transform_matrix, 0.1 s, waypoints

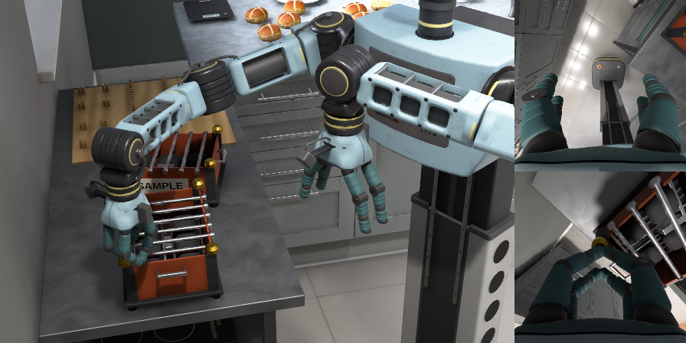R 609 -200 132, 1 -2 -100, -96 -28 -1, 0, tips 19 -1 128, 19 9 130, -19 4 129, -19 -6 129. L 394 110 297, 0 0 -100, 0 -100 0, 112, tips 19 66 131, 19 -66 131, -19 -66 131, -19 66 131. Base. Camera 1124 804 960, -54 -67 -51, -76 65 -4
right matrix: 0.283 -0.959 0.011 0.609 -0.959 -0.283 -0.015 -0.200 0.018 -0.006 -1.000 0.132; gripper: 0.000; thumb: 0.019 -0.001 0.128; index: 0.019 0.009 0.130; middle: -0.019 0.004 0.129; ring: -0.019 -0.006 0.129
left matrix: 1.000 0.001 0.000 0.394 0.001 -1.000 -0.001 0.110 0.000 0.001 -1.000 0.297; gripper: 0.112; thumb: 0.019 0.066 0.131; index: 0.019 -0.066 0.131; middle: -0.019 -0.066 0.131; ring: -0.019 0.066 0.131
base: 0.000 0.000 0.000

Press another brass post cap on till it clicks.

right matrix: 0.281 -0.960 0.003 0.609 -0.960 -0.281 -0.004 -0.201 0.005 -0.002 -1.000 0.123; gripper: 0.001; thumb: 0.019 0.002 0.128; index: 0.019 0.001 0.127; middle: -0.019 -0.002 0.127; ring: -0.019 0.001 0.127
left matrix: 1.000 0.001 -0.001 0.397 0.001 -1.000 0.000 0.109 -0.001 0.000 -1.000 0.296
